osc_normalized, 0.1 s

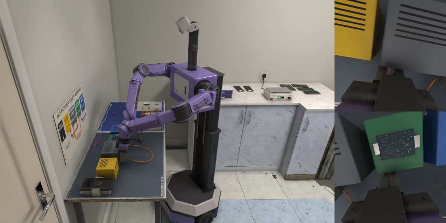R 545 34 47, 16 -7 -99, -42 -91 0, 10. L 611 169 48, 15 -7 -99, -43 -91 0, 22. Base. Camera 868 1299 944, -39 -80 -46, -90 44 0

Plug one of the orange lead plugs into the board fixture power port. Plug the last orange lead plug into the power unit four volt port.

[0.024, -0.009, 0.000, 0.000, 0.000, 0.000, 1.00, 0.000, 0.000, 0.000, 0.000, 0.000, 0.000, 0.54, 0.000, 0.000, 0.000]
